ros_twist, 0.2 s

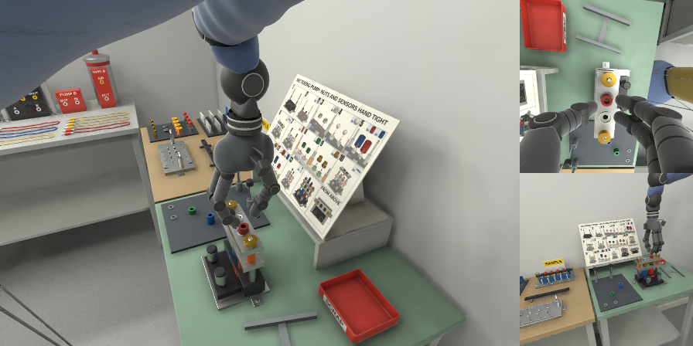R 582 -320 1048, -5 2 -100, -94 34 5, 26, tips 0 -25 177, 15 23 178, -15 23 178. Camera 285 -696 1435, 57 63 -53, 73 -68 -2

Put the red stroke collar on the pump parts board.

twist: {linear: {x: -0.001, y: -0.002, z: -0.070}, angular: {x: 0.00, y: 0.00, z: 0.00}}
gripper: {position: 0.021}
thumb: {thumb_x: 0.000, thumb_y: 0.020, thumb_z: 0.000}
index: {index_x: 0.000, index_y: -0.018, index_z: 0.002}
middle: {middle_x: 0.000, middle_y: -0.016, middle_z: 0.000}
